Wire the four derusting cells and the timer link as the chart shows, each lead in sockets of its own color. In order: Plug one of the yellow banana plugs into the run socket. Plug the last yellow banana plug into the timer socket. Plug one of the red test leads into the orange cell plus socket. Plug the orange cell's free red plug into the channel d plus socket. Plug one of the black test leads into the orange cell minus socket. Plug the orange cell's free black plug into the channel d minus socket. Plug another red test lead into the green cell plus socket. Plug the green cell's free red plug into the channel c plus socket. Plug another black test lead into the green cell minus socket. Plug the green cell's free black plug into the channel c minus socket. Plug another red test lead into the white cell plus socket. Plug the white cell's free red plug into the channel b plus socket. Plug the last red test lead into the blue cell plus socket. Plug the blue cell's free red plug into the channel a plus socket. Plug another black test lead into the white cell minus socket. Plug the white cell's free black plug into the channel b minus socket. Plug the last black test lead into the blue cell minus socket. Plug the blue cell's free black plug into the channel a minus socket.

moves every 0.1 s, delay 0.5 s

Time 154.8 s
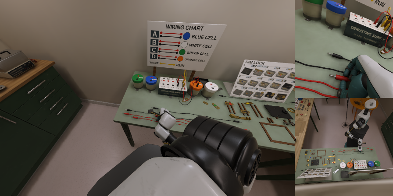C550 R522665339474596510537500593004t518533606i518560608m507543574r490540566l479539559e573623246 E462550

Rt502517490i503484490m500500497l501500497
R498495500m500500497r500500497
R498492500t502517491m500500497r500500497l501501498
R498488500m500500497l500500498
R499487500i503484489m500500497r500500497l500500498
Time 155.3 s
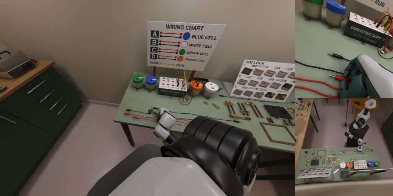C550 R522665339474596510537500593000t517534606i519556607m507543573r490540566l479539559e573623246 E462550

R499486500m500500497l500500498
R499486500m500500497r500501497l500501498
R498490500
Rm500501498l500501498
Rm500501498r500501499
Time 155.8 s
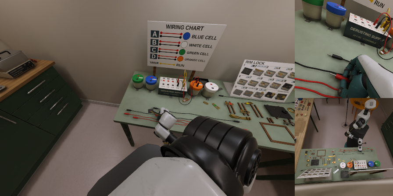C550 R522663339474596510537500593000t518536606i519556608m507543568r490540561l479540555e573623246 E462550

hold
hold
R499491500500501500500m500501499r499501499l500501499
R499483500
R496477507502497497500
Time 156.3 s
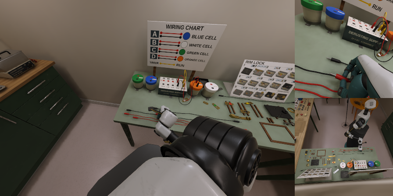C550 R522659339474596510537500593000t518536606i519556608m507544564r490541558l478541552e575622248 E462550

R491477516506492493500
R485479529511487488500
R480482539514483485500
R476481548517481481500
R473479554518480479500
R471477558519481476500
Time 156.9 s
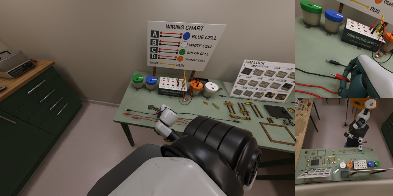C550 R522654340475596511537499593000t518536606i519556608m507545562r490542556l478542551e576622250 E462550

R470476560518481474500
R469475561517482472500
R469475561517482470500
R469475560516483469500
R469475559514484467500
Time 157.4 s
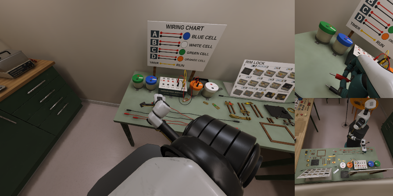C550 R514645359495596529507472596000t518536606i519556608m507545562r490542556l478542551e561629261 E462550

R469474558513485465500
R469475557512485464500
R472478553510486465500
R475480548508488467500
R479483540506489471500
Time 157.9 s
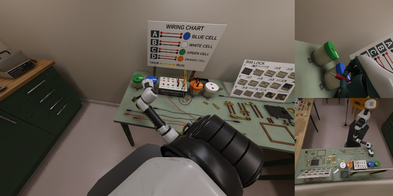C550 R501633389524579556461455580000t518536606i519556608m507545562r490542556l478542551e540632280 E462550

R482486533505490475500
R486489526504492479500
R489491520503494484500
R493493511502496491500
hold
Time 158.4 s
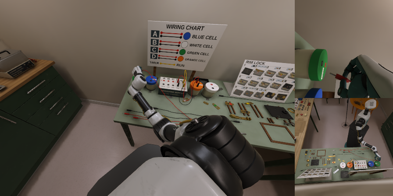C550 R488621416546547575424476561000t518536606i519556608m507545562r490542556l478542551e521624299 E462550

R500498499
hold
hold
hold
hold
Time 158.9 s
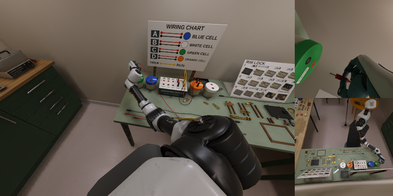C550 R482616429548527583414499550000t518536606i519556608m507545562r490542556l478542551e513616308 E462550

R501497497
hold
hold
hold
hold
